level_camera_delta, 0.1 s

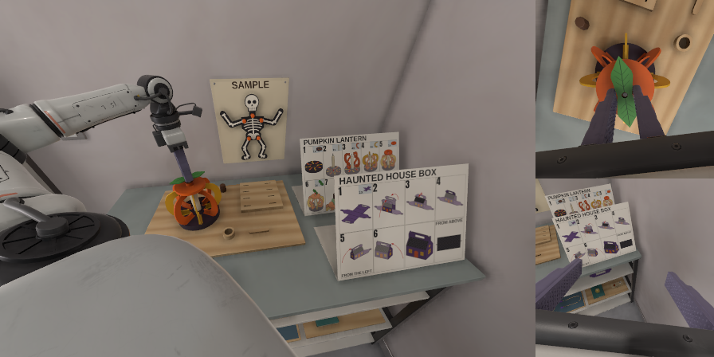R 416 25 -184, 20 57 80, 94 12 -32, 128. L -268 337 487, 3 100 2, 56 0 -83, 25. Base. Head 47 36. Camera 537, 0 58 81, 100 0 0

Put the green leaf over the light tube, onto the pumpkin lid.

R500500500 L500505500500500500496 B500500500
